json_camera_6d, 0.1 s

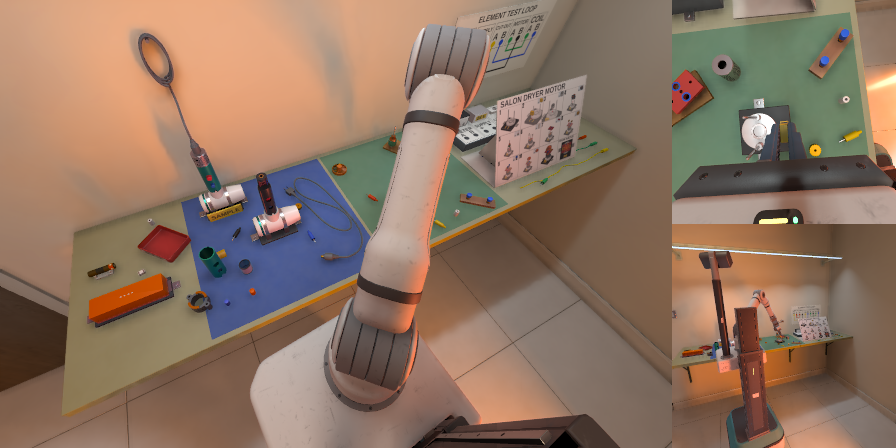R 307 -164 941, 34 43 84, 43 72 -54, 10. Base. Head -31 53. Camera 751, 0 -60 -80
{"arm": {"position": [0.307, -0.164, 0.941], "rotation": [0.837, -0.543, -0.061, 0.429, 0.722, -0.543], "gripper": 0.010}, "base": [0.000, 0.000, 0.000], "head": [-0.541, 0.926]}

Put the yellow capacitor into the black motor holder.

{"arm": {"position": [0.307, -0.144, 0.967], "rotation": [0.832, -0.552, -0.057, 0.441, 0.720, -0.537], "gripper": 0.000}, "base": [0.000, 0.000, 0.000], "head": [-0.541, 0.926]}
